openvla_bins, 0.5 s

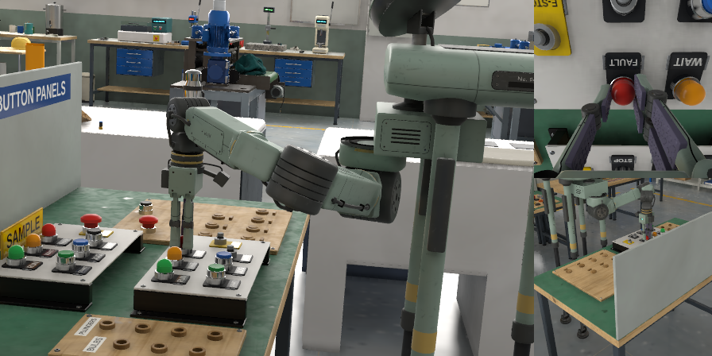R -166 118 1658, -6 98 20, -12 19 -97, 26. Base. Camera 532, 6 -98 -20

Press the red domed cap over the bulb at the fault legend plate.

128 123 127 128 128 129 98 128 128 128
